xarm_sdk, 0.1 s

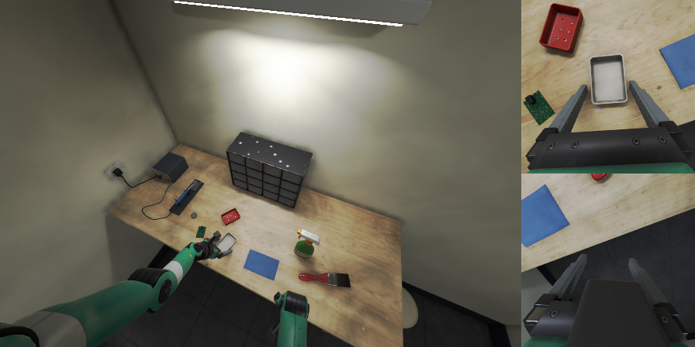R 335 24 102, 0 0 -100, 0 -100 0, 80. L 295 396 18, 49 10 -86, 19 -98 0, 80. Base. Camera 249 58 943, 40 48 -78, 77 -64 0
right.set_servo_cartesian([335.1, 23.6, 102.1, 180.0, 0.0, 0.0])
right.set_gripper_position(850)
left.set_servo_cartesian([294.7, 395.5, 18.4, -179.7, -30.1, 10.8])
left.set_gripper_position(850)
base.move(0.0, 0.0, 0.0)

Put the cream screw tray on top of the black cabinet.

left.set_servo_cartesian([294.6, 395.5, 18.5, -179.7, -30.2, 10.8])
left.set_gripper_position(650)
base.move(-0.1, -0.2, 0.0)
